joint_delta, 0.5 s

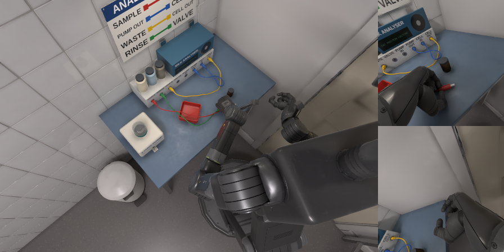R joints -9 20 -46 133 -53 -85 147, 359 -138 130, 87 31 -40, 26 -95 -18, 10, tips 17 30 106, 17 65 108, 7 44 74, -10 41 65, -22 39 59. L joints 8 12 -40 107 -9 -70 62, 412 32 -4, 10 -28 -96, -98 -21 -4, 1, tips 18 -35 106, 18 -57 108, 6 -44 75, -10 -40 66, -21 -39 60. Torso joints 370. Base. Camera -9 366 958, 36 -11 -93, -26 -96 1

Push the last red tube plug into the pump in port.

R500500500500500500500501i500501500m500500500r500500500l500500500 L537501502537514409553499t500495498i501507497m500500497r500499497l501500497 B500500500
